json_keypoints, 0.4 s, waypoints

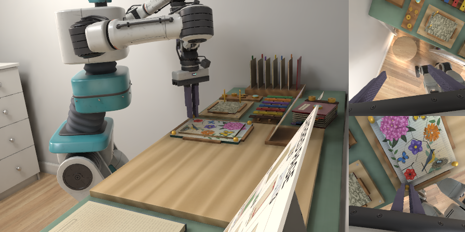R 358 -55 847, 0 0 -100, -92 -39 0, 13. L 370 328 1053, 0 0 -100, 0 -100 0, 128. Base. Camera 208 -1203 1203, 7 95 -30, 99 -9 -7
{"right": {"points": [357.8, -54.8, 967.2, 373.0, -48.1, 847.2, 342.3, -61.1, 847.2]}, "left": {"points": [369.9, 328.4, 1173.2, 369.9, 254.3, 1053.3, 369.9, 402.3, 1053.2]}, "base": [0.0, 0.0, 0.000]}

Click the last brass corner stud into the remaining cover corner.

{"right": {"points": [360.2, -54.8, 963.2, 369.0, -50.7, 843.2, 350.3, -58.8, 843.2]}, "left": {"points": [369.8, 327.7, 1173.5, 369.9, 253.7, 1053.5, 369.9, 401.7, 1053.4]}, "base": [-0.1, 0.0, 0.000]}
